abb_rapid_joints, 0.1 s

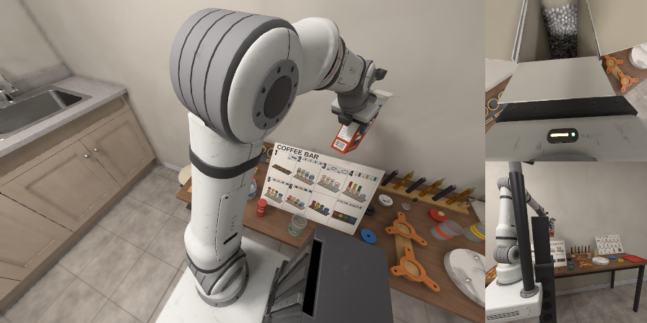R joints 112 6 104 -14 35 16, -185 -514 416, -35 -48 -81, -86 51 7, 51. Torso joints 476. Base. Head -66 47. Camera -44 77 757, 28 -62 -73, -91 -41 0
MoveAbsJ [112.4,6.1,104.3,-13.8,35.0,15.8], vmax, fine, tool0;
g_MoveTo 51.3;
Set_torso [476.1];
Set_base [0.0,0.0,0.0];
Set_head [-65.8,47.0];

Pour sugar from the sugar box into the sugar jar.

MoveAbsJ [108.8,9.1,101.3,-26.5,36.7,36.5], vmax, fine, tool0;
g_MoveTo 46.8;
Set_head [-65.7,47.0];
